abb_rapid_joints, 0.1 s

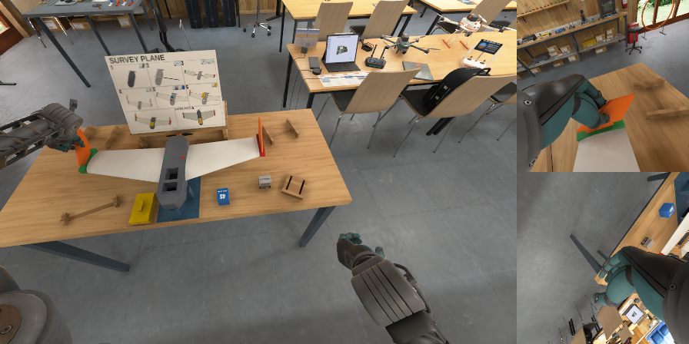R joints 36 36 -51 131 24 -97 -60, 478 -138 193, 75 -45 -48, 0 73 -69, 33, tips 15 23 124, 21 71 126, 4 71 126, -12 71 121. L joints 62 95 -84 65 58 -67 123, 299 910 157, 25 23 -94, 67 -75 -1, 1, tips 15 -37 124, 24 -52 125, 6 -54 125, -10 -43 56. Torso joints 426. Base. Head 31 55. Camera 221 38 719, 49 30 -82, 52 -85 0
T_ROB_R: MoveAbsJ [36.4,36.0,-50.8,131.3,23.7,-96.8,-59.9], vmax, fine, tool0;
T_ROB_R: g_MoveTo 33.2;
T_ROB_R: Set_thumb [15.0,22.8,124.4];
T_ROB_R: Set_index [21.1,71.2,125.6];
T_ROB_R: Set_middle [3.7,70.8,125.5];
T_ROB_R: Set_ring [-12.1,71.2,121.4];
T_ROB_L: MoveAbsJ [62.1,95.3,-84.2,65.0,57.6,-66.7,122.8], vmax, fine, tool0;
T_ROB_L: g_MoveTo 0.6;
T_ROB_L: Set_thumb [15.1,-37.2,123.9];
T_ROB_L: Set_index [24.0,-52.2,125.5];
T_ROB_L: Set_middle [6.3,-53.6,125.2];
T_ROB_L: Set_ring [-10.1,-43.4,56.0];
Set_torso [425.9];
Set_base [0.0,0.0,0.0];
Set_head [31.4,55.0];

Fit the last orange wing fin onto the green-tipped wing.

T_ROB_R: g_MoveTo 33.6;
T_ROB_R: Set_thumb [14.9,22.9,124.3];
T_ROB_R: Set_index [21.1,71.1,125.6];
T_ROB_R: Set_middle [3.7,70.7,125.6];
T_ROB_R: Set_ring [-12.1,71.1,121.4];
T_ROB_L: MoveAbsJ [61.1,96.8,-85.5,68.4,55.6,-64.8,129.1], vmax, fine, tool0;
T_ROB_L: g_MoveTo 0.0;
T_ROB_L: Set_thumb [18.9,-57.3,115.9];
T_ROB_L: Set_index [20.6,-40.0,120.2];
T_ROB_L: Set_middle [5.6,-46.0,121.3];
T_ROB_L: Set_ring [-10.1,-43.5,56.1];
